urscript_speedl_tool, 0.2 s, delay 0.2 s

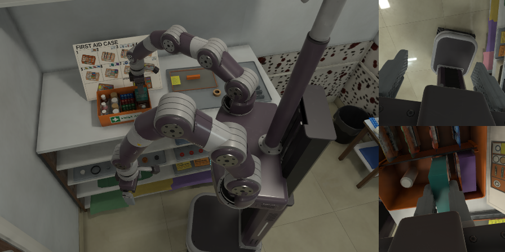R -228 1052 1032, 0 100 -2, -23 2 97, 22. L -180 956 439, 0 100 0, 10 0 99, 94. Base. Camera 1168, 2 80 61, 100 -2 0

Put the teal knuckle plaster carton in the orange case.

speedl(in_tool([0.000, 0.003, 0.007, 0.00, 0.00, 0.00]), a=5) # right
rq_move(222) # right
speedl(in_tool([0.000, 0.000, 0.000, 0.00, 0.00, 0.00]), a=5) # left
rq_move(0) # left
set_base([0.000, 0.000, 0.00])
